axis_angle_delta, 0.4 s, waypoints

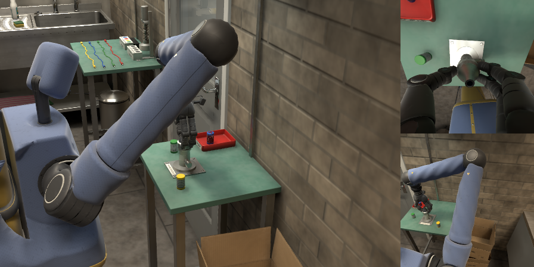R 542 69 999, -1 -5 -100, -12 -99 5, 41, tips 0 -32 175, 15 32 178, -15 31 177. Camera -115 -1372 1789, 40 81 -43, 90 -45 1

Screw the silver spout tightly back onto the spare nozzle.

position: 0.3 -0.1 -0.2; rotation: 0.00 0.00 -1.00 46.5; gripper: 2.6; thumb: 0.0 3.8 -1.6; index: 0.0 -3.4 -1.3; middle: 0.0 -3.3 -1.2
